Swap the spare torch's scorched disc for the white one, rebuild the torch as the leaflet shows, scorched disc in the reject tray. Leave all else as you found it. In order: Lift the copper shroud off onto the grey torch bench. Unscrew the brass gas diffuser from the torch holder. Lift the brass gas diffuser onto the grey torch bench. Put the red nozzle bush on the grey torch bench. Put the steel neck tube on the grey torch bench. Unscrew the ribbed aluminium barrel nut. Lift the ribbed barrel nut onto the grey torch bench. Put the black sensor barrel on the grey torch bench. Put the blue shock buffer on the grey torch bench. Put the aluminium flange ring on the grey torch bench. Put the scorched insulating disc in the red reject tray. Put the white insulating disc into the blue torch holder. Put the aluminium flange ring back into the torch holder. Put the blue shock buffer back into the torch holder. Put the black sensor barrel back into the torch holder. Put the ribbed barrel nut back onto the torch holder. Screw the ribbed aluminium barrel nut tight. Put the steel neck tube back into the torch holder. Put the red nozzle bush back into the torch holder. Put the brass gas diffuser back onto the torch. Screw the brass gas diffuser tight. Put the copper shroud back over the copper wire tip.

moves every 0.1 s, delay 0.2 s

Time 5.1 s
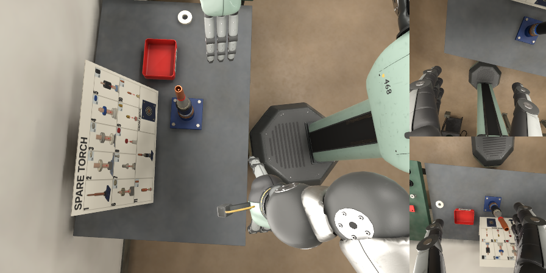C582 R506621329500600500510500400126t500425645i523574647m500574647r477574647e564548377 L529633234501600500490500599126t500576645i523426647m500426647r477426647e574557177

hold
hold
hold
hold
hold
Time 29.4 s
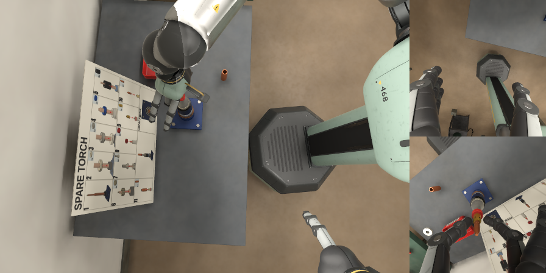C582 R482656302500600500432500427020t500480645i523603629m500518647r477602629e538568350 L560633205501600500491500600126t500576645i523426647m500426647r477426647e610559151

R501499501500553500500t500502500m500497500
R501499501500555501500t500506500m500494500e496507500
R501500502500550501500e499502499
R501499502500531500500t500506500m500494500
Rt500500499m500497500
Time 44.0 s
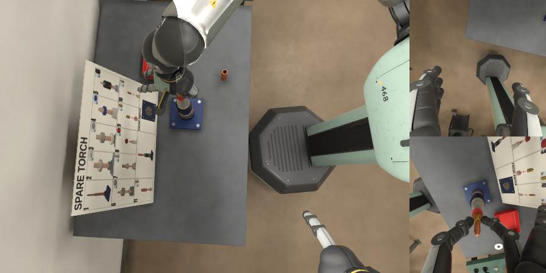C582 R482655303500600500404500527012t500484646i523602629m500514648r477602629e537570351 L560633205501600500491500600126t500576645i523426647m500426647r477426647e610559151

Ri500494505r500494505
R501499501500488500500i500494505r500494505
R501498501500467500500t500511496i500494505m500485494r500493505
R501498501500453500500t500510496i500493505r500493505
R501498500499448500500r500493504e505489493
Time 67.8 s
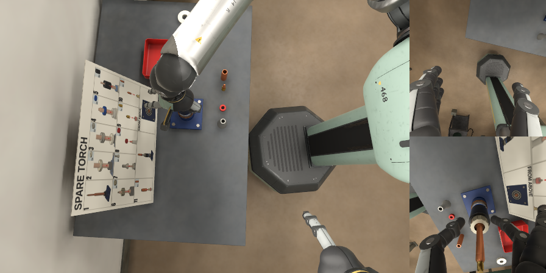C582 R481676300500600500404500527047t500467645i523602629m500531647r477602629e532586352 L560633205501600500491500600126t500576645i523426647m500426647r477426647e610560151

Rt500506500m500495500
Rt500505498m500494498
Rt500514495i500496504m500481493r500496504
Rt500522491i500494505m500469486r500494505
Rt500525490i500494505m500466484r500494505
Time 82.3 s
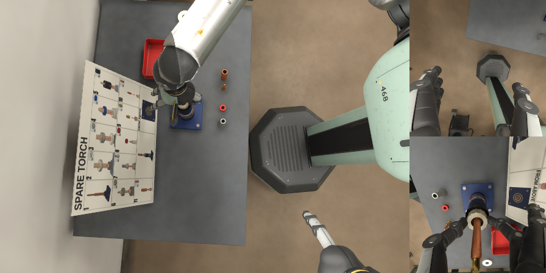C582 R482677303500600501401500483033t500473645i523589639m500523646r477589639e533582352 L560633205501600500491500600126t500576645i523426647m500426647r477426647e610559151

R501499501500445500500i500493504r500493504
R501499501499446500500i500494503r500494503e501496496
R502499501499446499500e500500498
R501499501500446500500
R501499500500445500500e499501498
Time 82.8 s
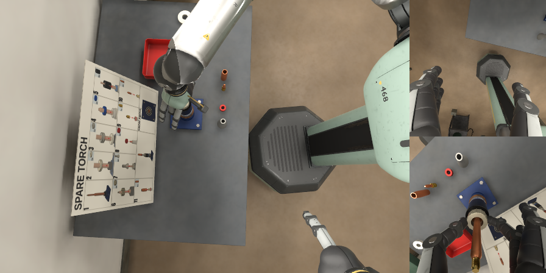C582 R482677302500600500464500407033t500473645i523580644m500523646r477580644e534578350 L560633205501600500491500600126t500576645i523426647m500426647r477426647e610560151

R502498500500444500500
R501499501499446500500e499501499
R501499501499446500500e498504499
R501499501500446500500e499503499
R501499501500446500500e499502498
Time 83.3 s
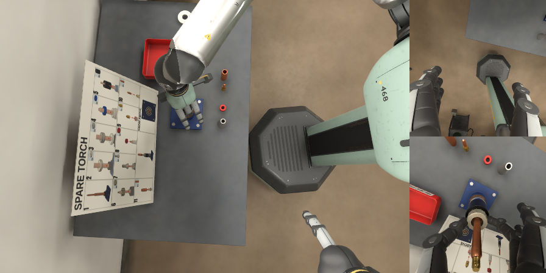C582 R483677303500600500562500422033t500473645i523579645m500523646r477579645e534577350 L560633205501600500491500600126t500576645i523426647m500426647r477426647e610559151

R501499501500445499500e499502498
R501499501499446499500
R501499501499445500500e499501499
R501499501500446500500e499503499
R501499501500446500500e499502497
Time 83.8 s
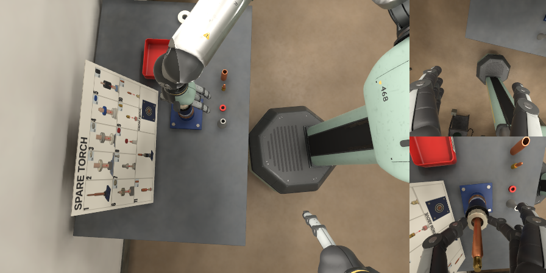C582 R483677303500600500599500514033t500473645i523579645m500524646r477579645e534577350 L560633205501600500491500600126t500576645i523426647m500426647r477426647e610559151

R501499501500446500500e499503499
R501499501499446500500
R501499501499446499500e499501497
R501499501500445500500e498503497
R501499501500446500500e499501497
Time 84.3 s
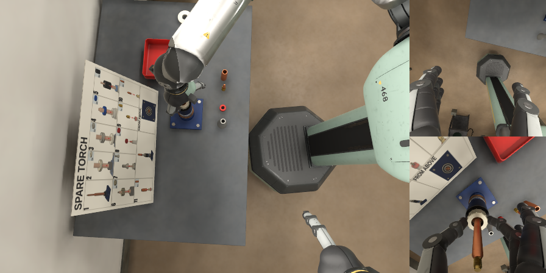C582 R482677303500600500539500592033t500473645i523579645m500524646r477579645e534577350 L560633205501600500491500600126t500576645i523426647m500426647r477426647e610559151

R501499500500445500500t500508498i500499500m500487496r500499500e499501497
R501499500500445500500t500503499m500496499
R501499501499450500500t500499500i500501500m500501500r500501500
R501499501499469500500i500501500r500501500
R501499501500492500500t500499500
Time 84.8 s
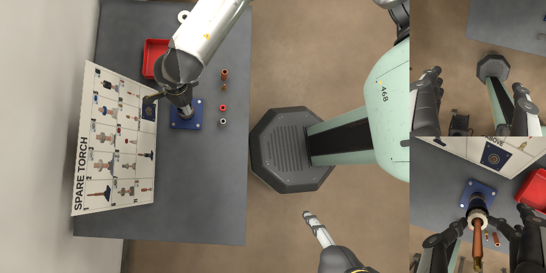C582 R482677303500600500441500581034t500473645i523578645m500525647r477578645e535575349 L560633205501600500491500600126t500576645i523426647m500426647r477426647e610559151

R501499501500521500500t500499500m500501500
R501499501500544500500t500497500m500502500
R501500502500553500500m500503500
R502500501501555500500m500502500
R502499501501555500500i500508496m500502500r500508496
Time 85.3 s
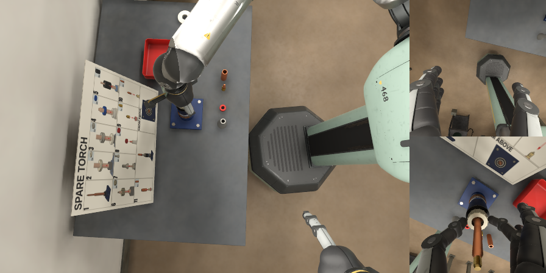C582 R482677303500600500464500593039t500471645i523579645m500527647r477579645e534578351 L560633205501600500491500600126t500576645i523426647m500426647r477426647e610559151

R501499501500555501500i500514492r500514492
R501500501500554501500i500517490r500517489e498507501
R502500500500554500500i500513491r500515489
R502498500500555500500i500510492r500511492e499501497
R502499501501555500500e500499497
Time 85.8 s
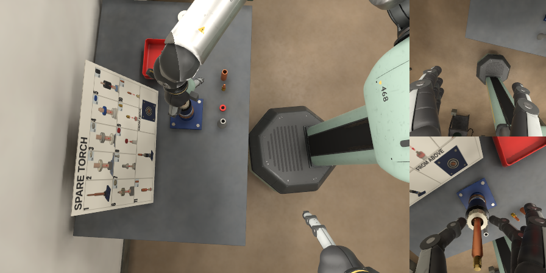C582 R482677303500600500561500579043t500469645i523594637m500529647r477593637e532584353 L560633205501600500491500600126t500576645i523426647m500426647r477426647e610559151

R501499500501554500500i500504496r500504497e500499496
R501500500500554500500e500499497
R501499500500555501500e499501498
R501499501501554501500e499502498
R501500501500553500500e499502498
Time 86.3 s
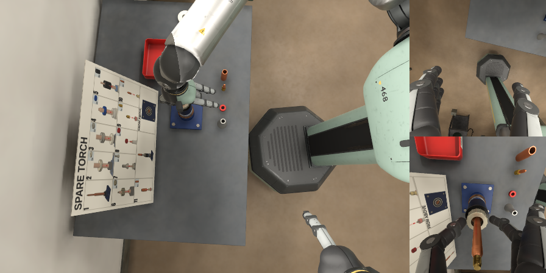C582 R483677303500600500599500486043t500469645i523596635m500529647r477603629e533583353 L560633205501600500491500600126t500576645i523426647m500426647r477426647e610559151

R501499500500554500500e499501497
R501499500500555500500e499502498
R501499501500555501500e499501498
R500499501501554500500e500500497
R500499501500553500500e499500496
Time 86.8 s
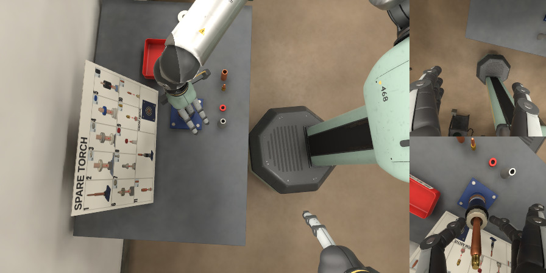C582 R483677302500600500538500408043t500469645i523596635m500529647r477603629e533583353 L560633205501600500491500600126t500576645i523426647m500426647r477426647e610559151

R501500501500555500500e499500496
R501499501500555501500e499502498
R501499501501554501500e499502498
R501500501500554500500e499502498
R501499501500554500500e500500498
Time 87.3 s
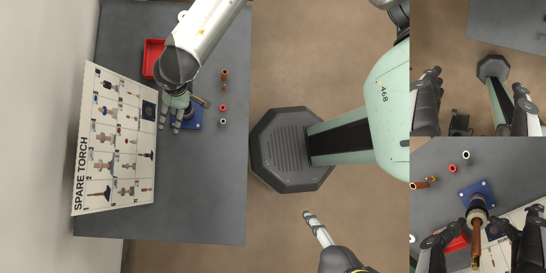C582 R482677302500600500433500426043t500469645i523596635m500529647r477603629e533583352 L560633205501600500491500600126t500576645i523426647m500426647r477426647e610559151

R501499502500554500500t500501500i500507494m500498500
R501499501500554501500t500504500m500495500e497508500
R501500502501551501500
R501499501500532500500t500504500m500495500
Rt500499500m500498500
